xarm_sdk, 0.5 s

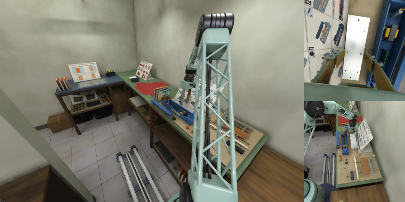R 642 -615 72, 0 1 -100, 0 100 1, 81. Base. Camera 56 162 648, 72 -45 -53, -53 -85 0
arm.set_servo_cartesian([642.3, -615.4, 72.5, 179.7, 0.0, 179.8])
arm.set_gripper_position(391)
base.move(0.0, 0.0, 0.0)

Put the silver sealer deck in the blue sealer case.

arm.set_servo_cartesian([642.5, -615.4, 59.0, 179.7, 0.1, 179.8])
base.move(-0.1, 0.0, 0.0)
